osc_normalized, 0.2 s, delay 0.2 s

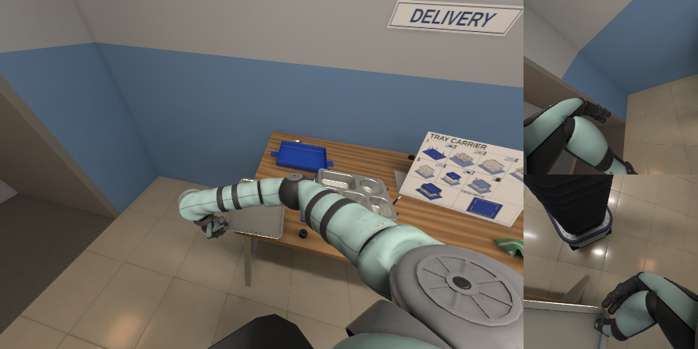R 483 -96 22, 20 -74 -64, -17 62 -77, 16, tips 12 25 104, 18 54 105, 4 54 105. L 466 313 469, 0 0 -100, -100 0 0, 81, tips 13 10 103, 18 -89 104, 3 -90 105. Base. Head -27 37. Camera 127 -38 613, 64 -36 -68, -45 -89 5

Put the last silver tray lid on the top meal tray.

[0.008, -0.014, -0.002, 0.000, 0.000, 0.000, 0.61, 0.000, 0.000, 0.000, 0.000, 0.000, 0.000, 0.000, 0.000, 0.000, 0.000, 0.000, 0.000, 0.000, 0.000, 0.000, -1.00, 0.000, 0.000, 0.000, 0.000, 0.000, 0.000, 0.000, 0.000, 0.000, 0.000, 0.000, 0.000, 0.000, 0.000]
